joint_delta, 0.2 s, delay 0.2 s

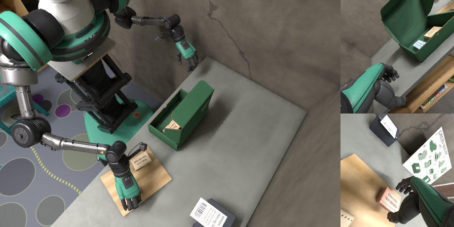R joints 33 38 -33 92 11 -81 40, 556 -330 851, -10 -26 -96, 95 -31 -1, 65, tips 15 6 124, 21 87 126, 4 87 125, -13 88 121, -27 88 110. L joints -19 19 19 136 34 -75 -9, 370 296 890, 7 -1 -100, -98 19 -7, 52, tips 15 -13 124, 21 -80 125, 4 -80 125, -12 -81 121, -27 -82 109. Torso joints 298. Base. Camera 754 -345 1755, -28 38 -88, 80 61 1

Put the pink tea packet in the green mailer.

R486487490466480540513496t500502500i500500500m500499500r500498500l500499500 L501500499500500500500499t500500500i500500500m500501500r500500500l500500500 B500500500
